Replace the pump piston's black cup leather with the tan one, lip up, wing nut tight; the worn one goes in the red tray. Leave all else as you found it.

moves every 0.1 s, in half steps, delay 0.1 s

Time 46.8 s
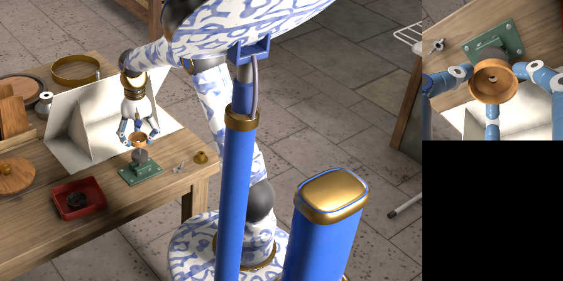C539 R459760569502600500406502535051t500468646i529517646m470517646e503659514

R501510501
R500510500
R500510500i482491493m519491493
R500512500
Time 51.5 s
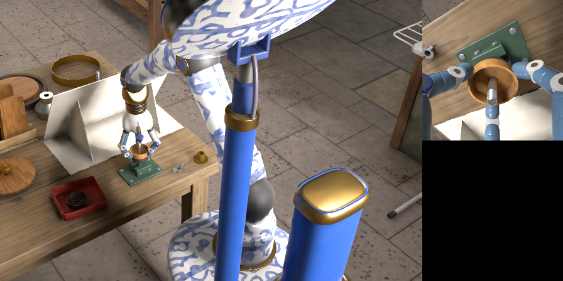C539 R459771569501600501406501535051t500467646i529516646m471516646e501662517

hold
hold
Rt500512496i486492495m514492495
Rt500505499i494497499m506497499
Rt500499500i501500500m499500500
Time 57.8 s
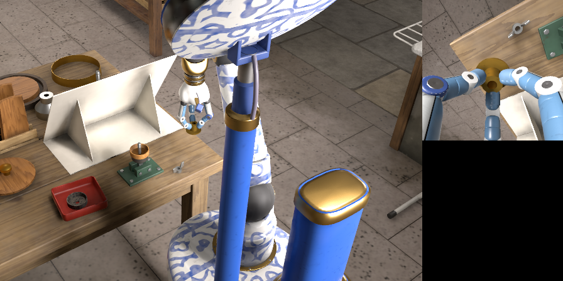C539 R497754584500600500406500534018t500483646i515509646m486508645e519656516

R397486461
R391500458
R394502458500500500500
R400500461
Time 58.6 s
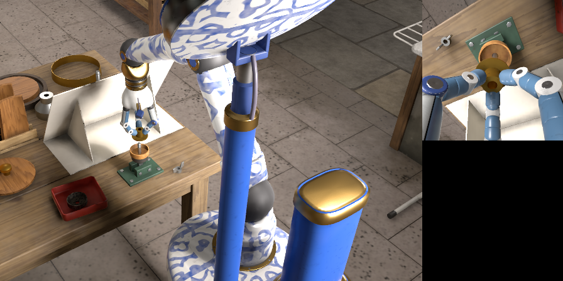C539 R459753570501600500406501534018t500483645i514509646m486508645e507657513

hold
hold
hold
hold
R500500500499500499500
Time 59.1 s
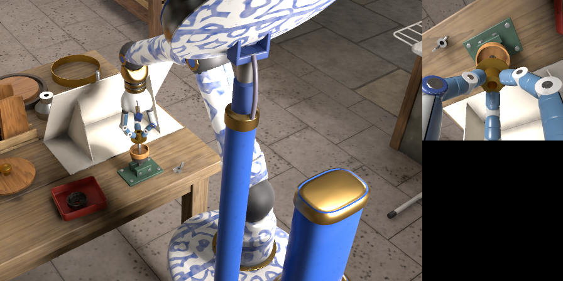C539 R459754570500600500406501534018t500483645i514509646m486508645e506658513

R500506500496500499500
R499510501494500497500
R500510500
R501510499
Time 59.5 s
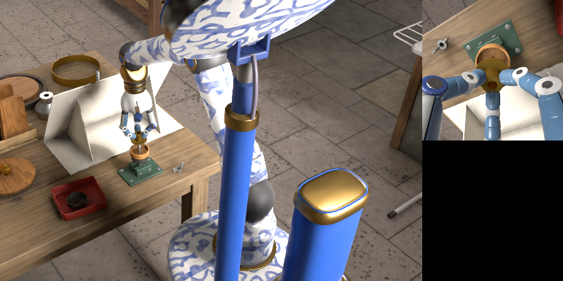C539 R459756570502600497406502534018t500483645i514509646m486508645e505659515

R500510500
R500510500
R500510500
R500510500
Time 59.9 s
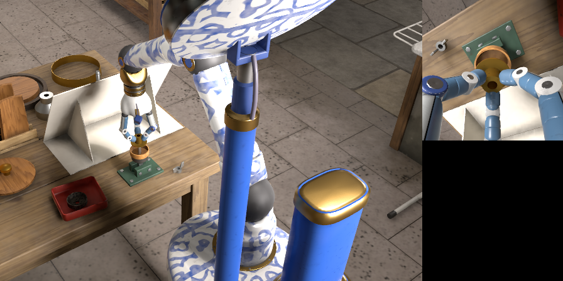C539 R459758570502600497406503534018t500483645i514509646m486508645e504660516

R500510500
R500510500
R501510499
R500510500
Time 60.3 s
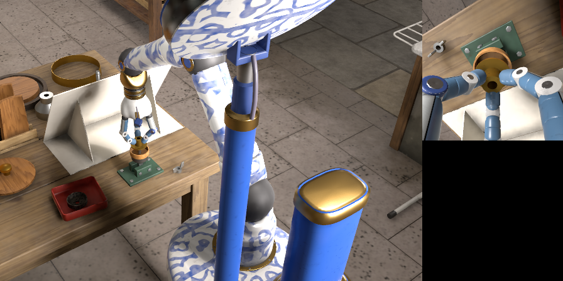C539 R458761570502600497406503534018t500483645i514509646m486508645e504660516

R500510500
R500510500
R500510500
R500510500
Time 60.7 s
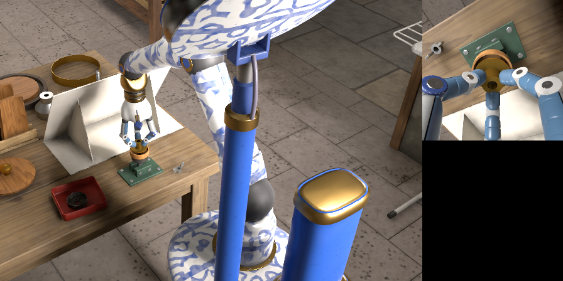C539 R458763570502600497406503534018t500483645i514509646m486508645e503661517

R500510500
R501510499
R501510499
R500510500
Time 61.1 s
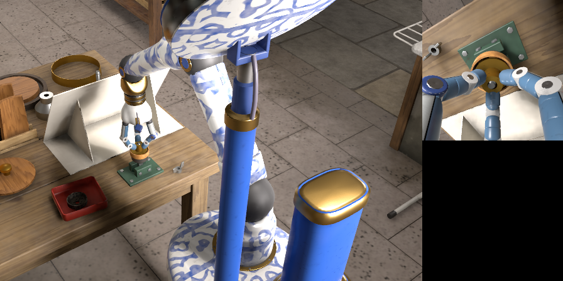C539 R459766570502600497406503534018t500483645i514509646m486508645e502662518

R500510500
R500508500
R500504500t499514493i483490490m515492492
hold
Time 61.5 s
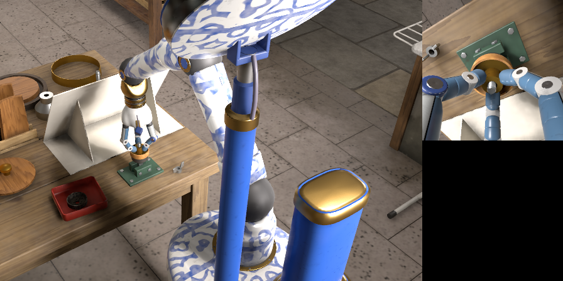C539 R459768570502600497406503534018t500483645i514509645m486508645e502662519

R500504500
hold
R500500500
hold
R500500500
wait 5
Rt499512495i485491492m512493494
R500502500t500505498i494496497m505497498
R500504500t500499500i501500500m499500500
Ri501501500m499501500
Rt500498500i501501500m499501500
Rt500498500i502501500m498501500
Rt500496500i504502500m496502500
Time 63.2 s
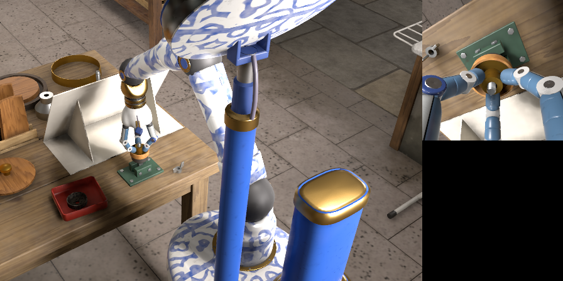C539 R459768569502600497406503534022t500481646i516510646m484509646e502662519

R500500500t500490500i509504500m491505500
hold
Rt500494501i507504501m491505501
Rt500495502i507504502m492505502
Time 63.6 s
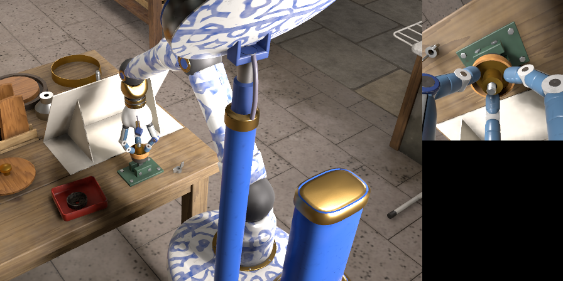C539 R459768569502600497406503534033t500475645i521512645m480512645e502662519

Rt500498501m492504502
Ri507504502m491505503
Ri508504503m491505503
R499500501m490505503
R499484501i508504503
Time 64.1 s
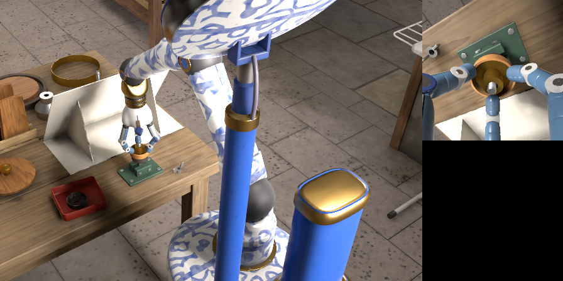C539 R459768569502600497406503534040t500470647i523514645m477514645e502662518

R500466500503500500500m491505503
R510448501504502501500i498499499m499500500
R524436501506508503500m504498499
R557454507503522503500i496498499m506497499
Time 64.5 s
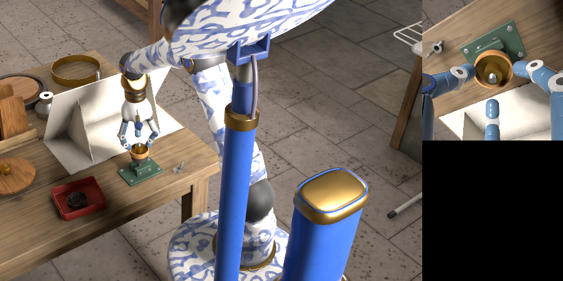C539 R459761570501600499406502535052t500470647i530517648m468518648e504660515

R591482511500536500500
R602516514500538500500
R594542511500534500500
R567566508499522499500
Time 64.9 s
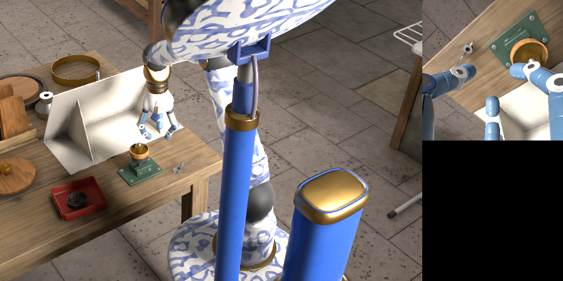C539 R476756572500600500416500555045t500470647i527515647m473515647e513655510

R537582504
R517574502
R510550501
R506524500
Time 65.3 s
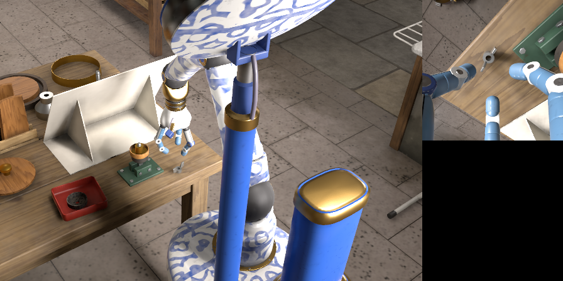C539 R486772573500600499422501563045t500470647i526515647m474515647e512657517

R503508500
hold
hold
R500516500t500502500i498499500m502499500
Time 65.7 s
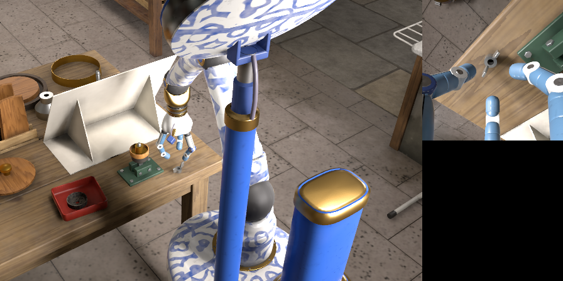C539 R487775573500600500422501563045t500470647i526515647m474515647e512658518

R503534500501502501500t500504499i495497498m505497498
R504550501501504501500t500502500i498499500m502499500
R503556500
R501550499
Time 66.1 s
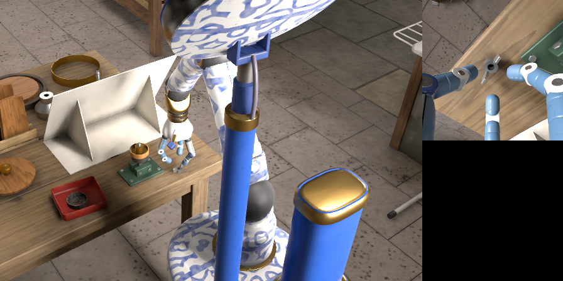C539 R487782573500600500423500564038t500473646i523513646m477513646e510661521

R501536499
R501518499
R500506500
hold
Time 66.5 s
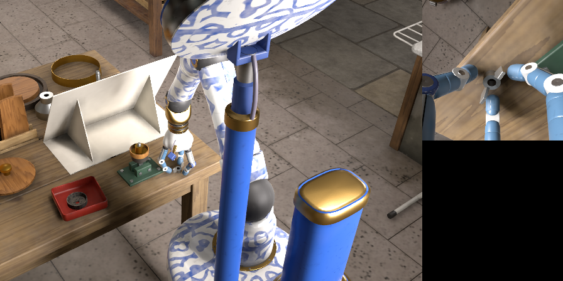C539 R488790573500600500423500564040t500472647i524514647m476514647e508664526

hold
Rt500505500i495497500m505497500
hold
Rt500505500i495497500m505497500
Rt500505500i494497500m506497500
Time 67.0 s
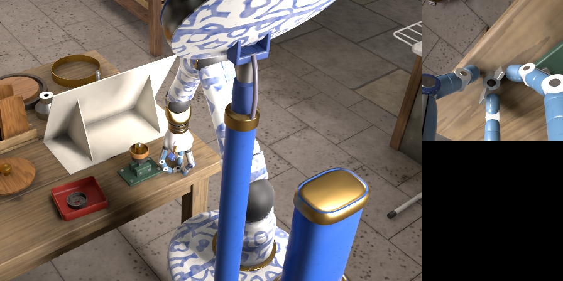C539 R488790573500600500423500564033t500476647i521512647m479512647e508664526

Rt500505500i495497500m505497500
Rt500505500i494497500m506497500
Rt500505500i494497499m506497499
Rt500506499i494497499m506497499
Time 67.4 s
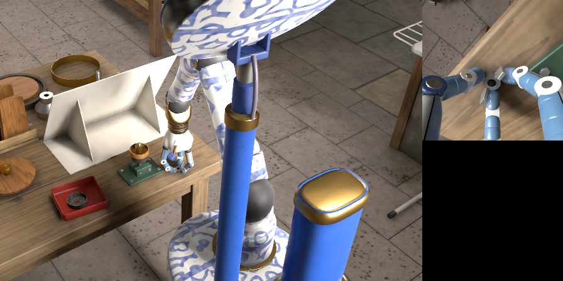C539 R488790573500600500423500564021t500481647i516509647m485509647e508664526

Rt500502499i498498499m502498499
Rt500508496i489493494m511493494
Rt500515492i481488487m519488487
Rt500520489i475485482m525485482
R500488500i476486483m524486483
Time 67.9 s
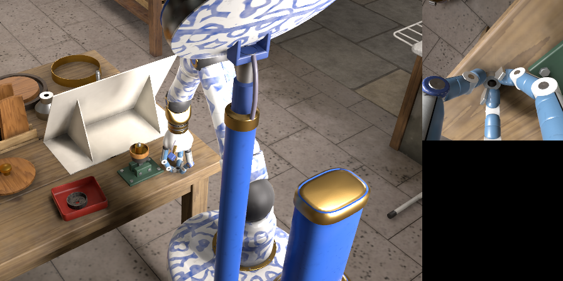C539 R488790573500600500423500564016t500483647i513508647m487507647e508664526

R499470499m523487484
R496444499
R494418500m523489485
R492398500t500517491i479486486m521490487
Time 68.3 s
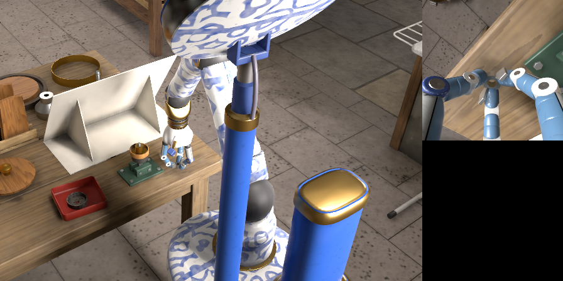C539 R487784573500600501423499564014t500484646i512508646m487506646e510661522

R492388500t500519490i477485484m524489485
R484394499499496499500
R470414497499486499500
R459442497499472499500
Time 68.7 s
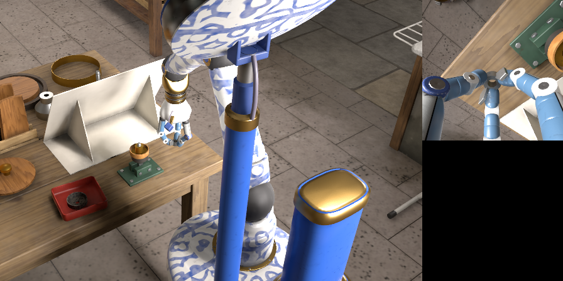C539 R485761573500600501422499563014t500484646i513508646m488506646e515654511

R457470496499460499500
R456490494500452500500
R452498496499450501500t500517491i480485486m521491487
R450502495499450501500t500518490i478484484m524490485
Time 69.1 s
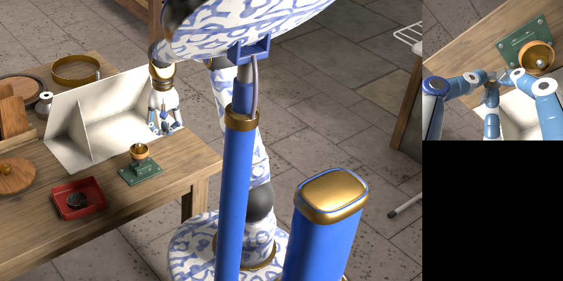C539 R476753571500600501408500539014t500484646i513508646m488506646e514654509

R447504495500450500500
R452502493500452500500
R456502494500458500500m523489485
R465502497500466500500
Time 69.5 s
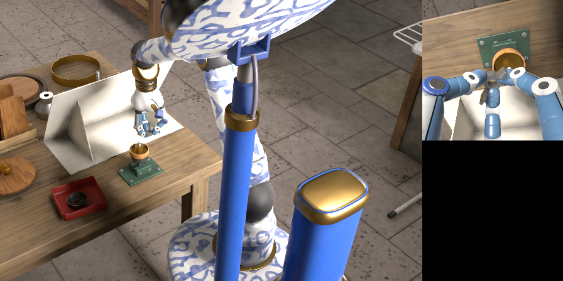C539 R465753570500600500400500503014t500484646i513508646m488507646e510656513

R473502497499476501500
R484500496500486503500
R496500499501494501500
hold
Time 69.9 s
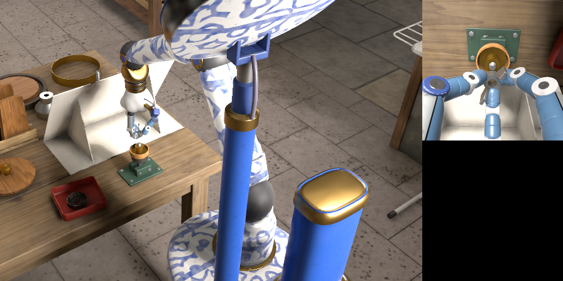C539 R459754570500600500401500483014t500484646i513508646m488507646e508658514

hold
R500502500
R499506501500500497500
R497508503500500494500
R497510503500500494500
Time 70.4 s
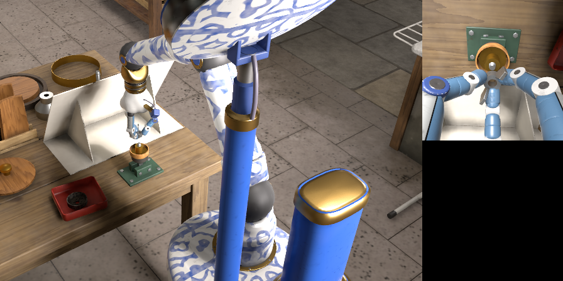C539 R459755570501600500402501483014t500484646i513508646m488507646e508658515

R499510501
R500512500
R501512499
R501510499t500519490i477484483m523490486
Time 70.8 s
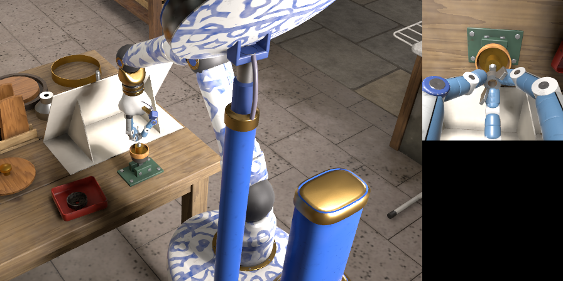C539 R458757570503600500402503483014t500484646i513508646m488507646e506659516

R500510500
R501510501
R501510501
R500510500
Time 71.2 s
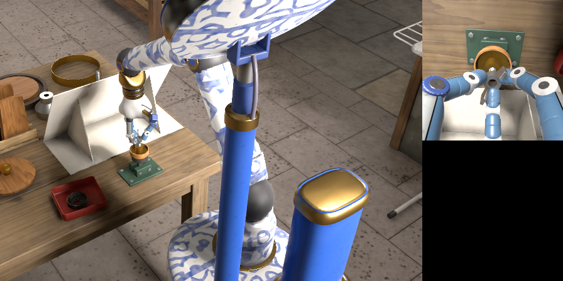C539 R458760570503600500402503483014t500484646i514507646m489507646e506660517

R500510500
R501510499
R501512499
R500508500
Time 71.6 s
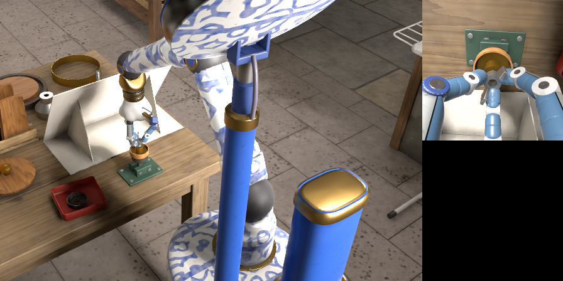C539 R458762570503600500402503483014t500484646i514507646m489507646e505660517

R500500500
hold
R500500500
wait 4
R500502500500506500500
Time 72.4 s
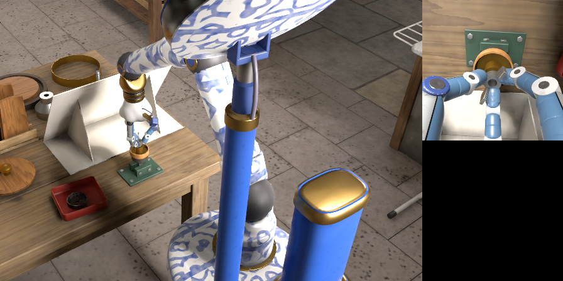C539 R458762570503600500402503483014t500484646i514507646m489507646e505660518

R500502500500536500500
R500502500500570500500i475485483m521490486
R500502500501586499500
R500502500501588499500t501519490i473489483m519485487
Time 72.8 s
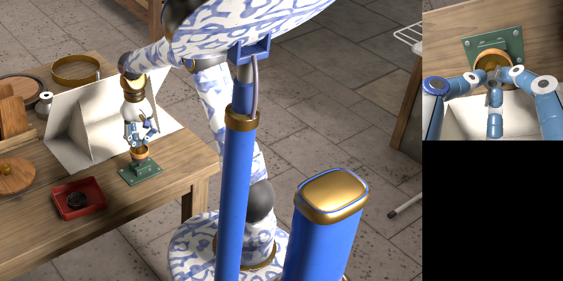C539 R459762570503600499402503517014t500484646i515503646m491510646e504661517

R500502500500588500500t501518490i472492483m516483487
R500500500500588500500
R501500501501590499500t501519489i472494483m516482487
R501502501501588499500t501519490m516482487
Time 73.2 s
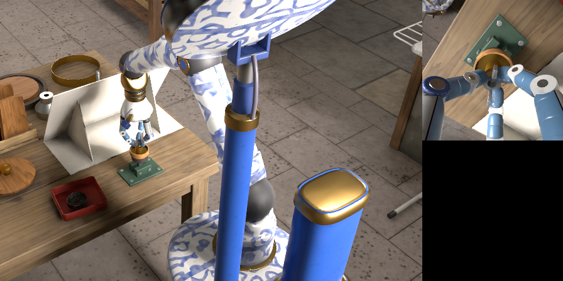C539 R459762570502600497433503574014t500484646i515503646m491510646e501661515

R501500499501588499500t501519490i472494484m516481487
R503500500500582500500t501519490
R503498500500550500500t501519490m518481486
R503496500500518500500t501519490i473493484
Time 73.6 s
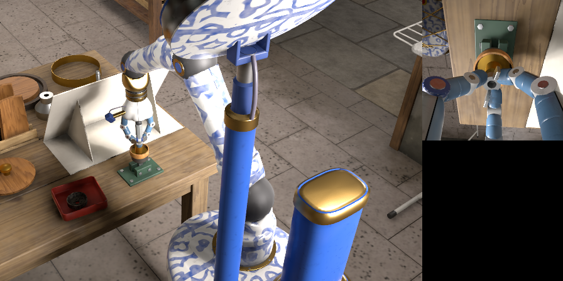C539 R459762570500600496488504599014t500484646i513505646m489509646e499661513

Rt501519489
R503496500t501519489m519481485
Rt501519489
Rt501519490
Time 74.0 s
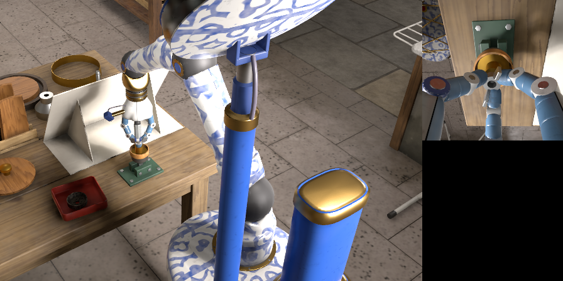C539 R459762570500600496492504600014t500484646i513506646m488509647e499661513

R501498499500500500500t501519490
Rt501519490
Rt501519490i474493485
Rt501518490m520481485
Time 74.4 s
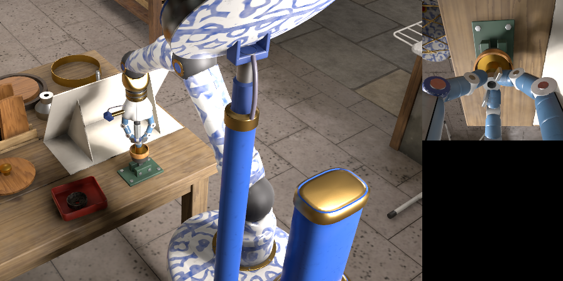C539 R459762570500600497492503600014t500485646i512507646m487509647e499661513

R500498500500500500500t501519490
Rt501518489
Rt501519489i476492485
Rt501519489m522482484
